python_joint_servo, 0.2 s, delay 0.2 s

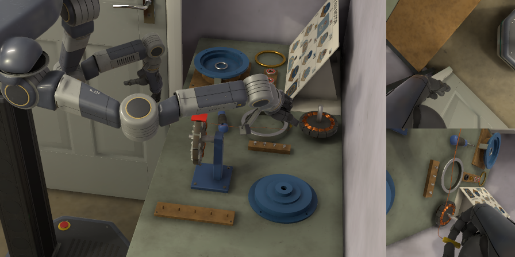R joints 4 84 -70 28 102 -59 -132, 755 -5 1003, 79 17 -59, -46 81 -37, 0, tips 19 37 106, 19 53 108, 7 46 62, -10 43 56, -22 41 51. L joints -42 -16 75 103 4 -101 -40, 189 423 743, -71 19 -68, -69 1 73, 96, tips 15 12 123, 21 -106 124, 4 -106 125, -12 -107 122, -28 -104 102. Torso joints 574. Base. Camera 718 -1451 2082, -14 78 -61, 99 17 0
right.servo_j([0.077, 1.463, -1.228, 0.480, 1.775, -1.025, -2.312])
right.gripper.move(0.000)
right.move_thumb(0.019, 0.037, 0.106)
right.move_index(0.019, 0.053, 0.108)
right.move_middle(0.007, 0.046, 0.062)
right.move_ring(-0.010, 0.043, 0.056)
right.move_little(-0.022, 0.041, 0.051)
left.servo_j([-0.725, -0.286, 1.304, 1.790, 0.070, -1.761, -0.695])
left.gripper.move(0.096)
left.move_thumb(0.015, 0.012, 0.123)
left.move_index(0.021, -0.106, 0.124)
left.move_middle(0.004, -0.106, 0.125)
left.move_ring(-0.012, -0.107, 0.122)
left.move_little(-0.028, -0.104, 0.102)
torso.move(0.574)
base.move(0.000, 0.000, 0.000)

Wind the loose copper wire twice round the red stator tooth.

right.servo_j([-0.028, 1.468, -1.292, 0.535, 1.756, -0.960, -2.193])
right.move_thumb(0.019, 0.041, 0.104)
right.move_index(0.019, 0.049, 0.106)
right.move_ring(-0.011, 0.043, 0.056)
left.servo_j([-0.725, -0.286, 1.304, 1.788, 0.069, -1.760, -0.695])
